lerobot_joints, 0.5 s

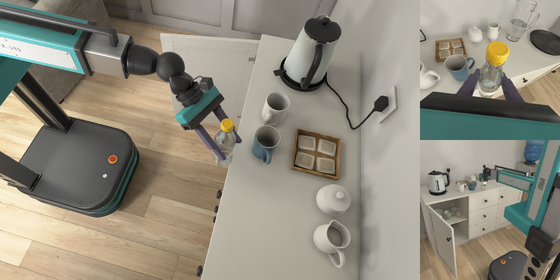R joints -5 84 69 -35 -44 48, 819 -42 938, 69 -34 -64, -44 -90 0, 59. Torso joints 653. Camera 840 -374 1612, -10 45 -89, 97 26 2
{"j1.pos": -4.7, "j2.pos": 83.8, "j3.pos": 69.5, "j4.pos": -34.8, "j5.pos": -43.6, "j6.pos": 47.6, "grip.pos": 46, "t1.pos": 653.4}

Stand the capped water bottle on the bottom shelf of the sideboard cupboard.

{"j1.pos": -8.6, "j2.pos": 74.4, "j3.pos": 24.0, "j4.pos": -34.0, "j5.pos": -31.1, "j6.pos": 44.5, "grip.pos": 42, "t1.pos": 653.6}
